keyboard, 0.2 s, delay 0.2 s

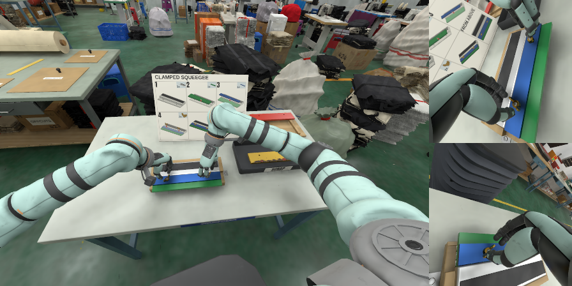R 2 479 306, 5 100 8, -55 9 -83, 19, tips 13 23 104, 17 55 105, 3 55 105. L -154 480 291, -6 99 -9, -50 -11 -86, 19, tips 13 -23 104, 18 -55 105, 4 -55 105. Base. Camera 564, 3 73 68, 100 -4 0

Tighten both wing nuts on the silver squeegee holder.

R> f5 w2 k2 q19 L> f5 s1 i3 q19
